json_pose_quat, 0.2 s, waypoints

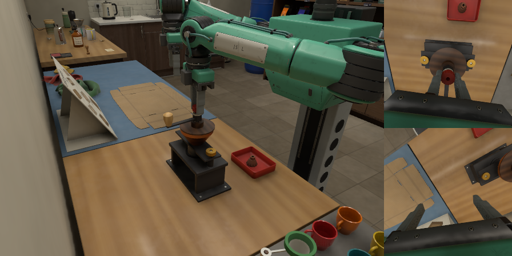R 546 -212 300, 0 1 -100, 39 92 1, 110. L 603 15 246, 0 0 -100, 19 98 0, 28. Base. Camera 1009 592 568, -49 -73 -48, -83 55 1
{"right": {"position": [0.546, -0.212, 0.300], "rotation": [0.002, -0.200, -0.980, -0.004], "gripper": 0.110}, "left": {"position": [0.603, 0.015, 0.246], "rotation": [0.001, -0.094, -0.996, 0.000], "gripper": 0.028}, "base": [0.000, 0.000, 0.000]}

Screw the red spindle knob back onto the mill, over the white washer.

{"left": {"position": [0.604, 0.014, 0.246], "rotation": [-0.002, -0.107, -0.994, -0.002], "gripper": 0.000}}
